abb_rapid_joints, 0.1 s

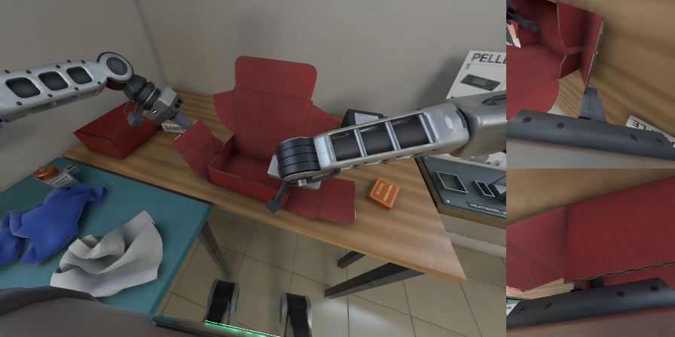R joints 95 19 -110 117 -123 85 -62, 424 -53 23, 51 -12 -85, 23 97 0, 2. L joints 90 63 -93 87 121 -63 8, 510 255 94, 18 -59 -79, 19 81 -56, 0. Torso joints 271. Base. Head 9 48. Camera 117 13 393, 66 10 -74, 16 -99 0
T_ROB_R: MoveAbsJ [94.9,18.9,-109.9,117.0,-123.5,84.9,-62.4], vmax, fine, tool0;
T_ROB_R: g_MoveTo 2.3;
T_ROB_L: MoveAbsJ [89.7,63.1,-92.7,87.4,121.2,-63.3,8.2], vmax, fine, tool0;
T_ROB_L: g_MoveTo 0.0;
Set_torso [271.3];
Set_base [0.0,0.0,0.0];
Set_head [9.0,48.0];

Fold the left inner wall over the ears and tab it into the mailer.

T_ROB_R: MoveAbsJ [94.8,18.9,-110.1,116.8,-123.7,84.7,-62.4], vmax, fine, tool0;
T_ROB_R: g_MoveTo 0.1;
T_ROB_L: MoveAbsJ [92.9,63.3,-94.3,95.4,116.3,-58.6,16.9], vmax, fine, tool0;
Set_torso [269.5];
Set_base [0.0,-0.1,0.0];
Set_head [9.1,47.9];
